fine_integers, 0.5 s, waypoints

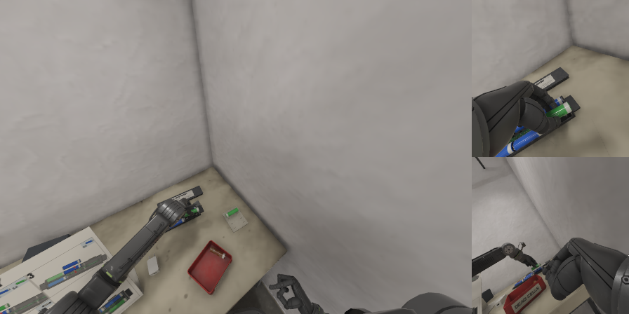R 212 -137 84, 31 95 -8, 90 -26 34, 0, tips 17 37 68, 15 37 103, 5 36 63, -8 34 56, -19 33 50. L 523 130 52, 1 -28 -96, -93 -35 9, 13, tips 13 -28 104, 20 -53 105, 5 -54 105, -8 -36 47, -18 -35 43. Base. Camera 135 -12 703, 74 -11 -67, -15 -99 0
21245,-13665,8427,-13603,-14077,-16154,0,1733,3651,6776,1510,3705,10346,515,3628,6276,-838,3352,5575,-1889,3286,4987,52296,13033,5232,23935,-16388,2545,1307,1346,-2755,10405,2004,-5260,10536,507,-5384,10522,-822,-3606,4655,-1847,-3525,4262,0,0,0

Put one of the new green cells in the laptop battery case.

21225,-13700,8430,-13598,-14070,-16159,0,1737,3718,6789,1497,3808,10353,517,3627,6269,-837,3351,5567,-1863,3233,5043,52532,13790,5109,23938,-16351,2328,0,1446,-3755,10105,1904,-4660,10336,507,-4884,10322,-833,-3545,4682,-1819,-3533,4279,-13,-4,0
